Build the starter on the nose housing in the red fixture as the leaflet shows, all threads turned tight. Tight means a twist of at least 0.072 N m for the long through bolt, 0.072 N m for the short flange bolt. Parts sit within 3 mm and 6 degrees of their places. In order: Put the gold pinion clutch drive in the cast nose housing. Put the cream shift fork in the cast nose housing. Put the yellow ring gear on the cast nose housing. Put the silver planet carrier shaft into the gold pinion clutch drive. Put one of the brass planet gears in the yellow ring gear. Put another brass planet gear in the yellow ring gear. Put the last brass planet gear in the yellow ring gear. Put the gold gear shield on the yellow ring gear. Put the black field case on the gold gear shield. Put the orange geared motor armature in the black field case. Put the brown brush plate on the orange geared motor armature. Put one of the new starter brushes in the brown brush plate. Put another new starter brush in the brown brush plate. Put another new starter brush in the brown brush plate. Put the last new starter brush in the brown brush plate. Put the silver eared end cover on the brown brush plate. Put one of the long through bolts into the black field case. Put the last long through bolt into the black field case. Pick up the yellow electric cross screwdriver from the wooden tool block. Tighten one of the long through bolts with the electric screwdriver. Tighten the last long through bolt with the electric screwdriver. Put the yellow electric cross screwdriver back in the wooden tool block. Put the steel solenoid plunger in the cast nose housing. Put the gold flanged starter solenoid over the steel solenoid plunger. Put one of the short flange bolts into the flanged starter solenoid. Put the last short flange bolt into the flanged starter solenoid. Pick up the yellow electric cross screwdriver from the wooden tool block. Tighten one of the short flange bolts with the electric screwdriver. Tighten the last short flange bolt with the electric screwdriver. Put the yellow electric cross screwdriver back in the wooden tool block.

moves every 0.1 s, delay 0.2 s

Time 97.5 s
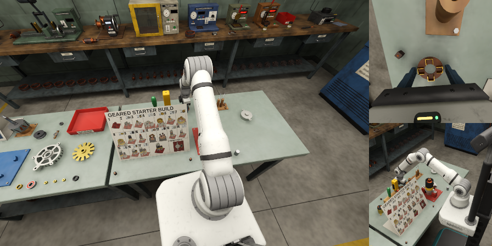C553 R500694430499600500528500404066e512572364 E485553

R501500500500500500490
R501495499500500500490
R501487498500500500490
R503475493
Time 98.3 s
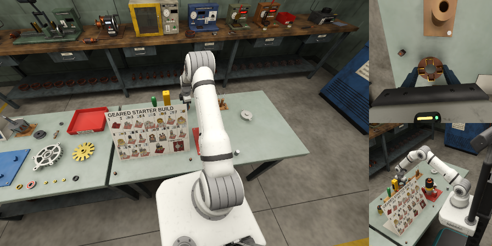C553 R502684426499600501527501404063e515559357 E485553

R521455458499502499500
R521457456499503499500
R521458455
R522459454499503500500
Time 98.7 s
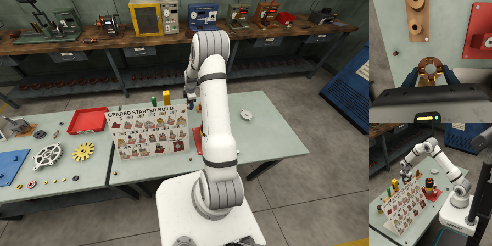C553 R509666411500600501525501403063e519540342 E485553

R523461453499503500500
R523462452499503500500
R524463451500502500500
R524466451500502500500
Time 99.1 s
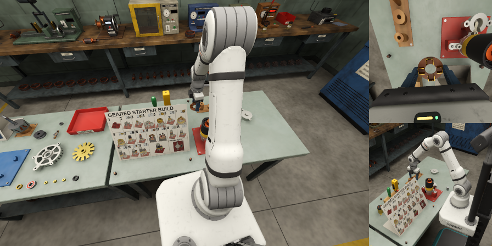C553 R520648390500600500521500402063e524525322 E485553

R524470451499503500500
R523478454499503499500
R520487460499502499500
R515497469
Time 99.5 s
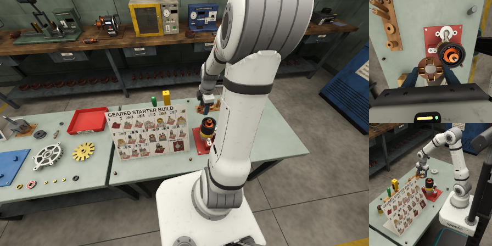C553 R528637373499600501518501402063e528516300 E485553

R509506482499501500500
R504509492
hold
hold
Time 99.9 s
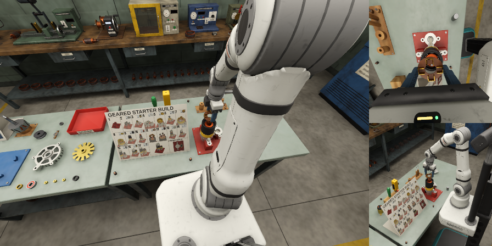C553 R533637362500600500516500401063e529515294 E485553

R500500500
hold
R500501500
R500508500
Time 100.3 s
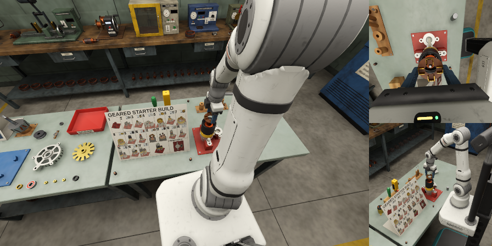C553 R533637362500600500516500401063e529515295 E485553

R500516500501501501500
R500518501
R500515500
R500512500500499500500
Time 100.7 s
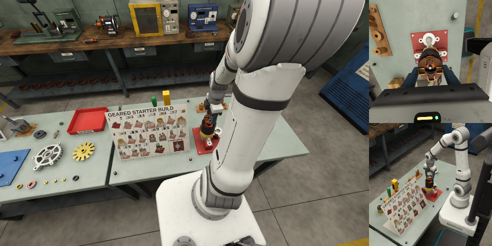C553 R533642362499600501515501401063e529516298 E485553

R500511500
R500510501
R500509500
hold
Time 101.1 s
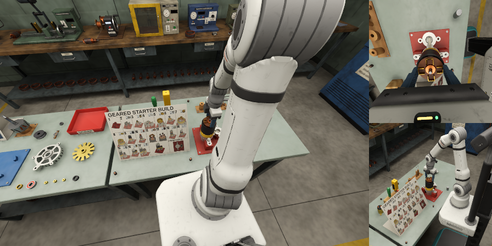C553 R533647362499600501516501401063e530517303 E485553

R500502500
hold
hold
R500500500500500500510
R500500500500500500508
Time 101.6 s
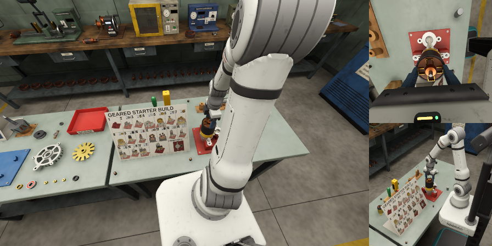C553 R533649362499600500516500401063e530517304 E485553

hold
hold
hold
hold
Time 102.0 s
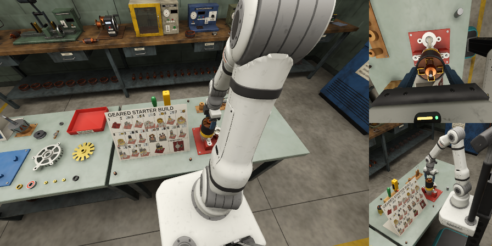C553 R533649362499600500516500401071e530517304 E485553

R500495500
R500487500
R498477505501502500500
R496469514500504500500
R491472530500507500500
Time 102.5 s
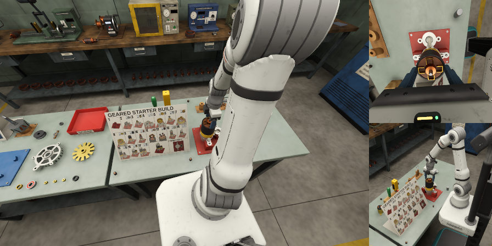C553 R533645362499600500515500401071e529516300 E485553

R487485547500511500500
R483501557499514500500
R482512560499514500500
R482519559500514500500
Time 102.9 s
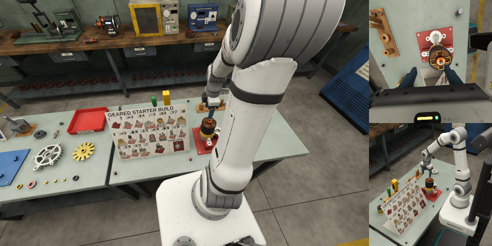C553 R529636376500600501504501400071e528519308 E485553

R483524557501514500500
R483527556501514501500
R484530555501514501500
R484531554501513500500
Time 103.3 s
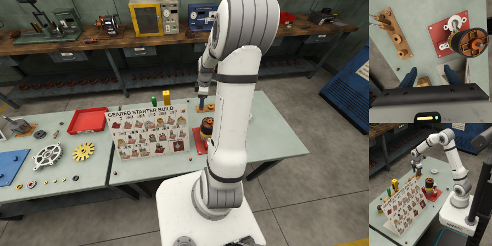C553 R521645402500600500482500402071e525530329 E485553

R484533553501513500500
R485534552501513500500
R485536551501513500500
R486537550501512500500
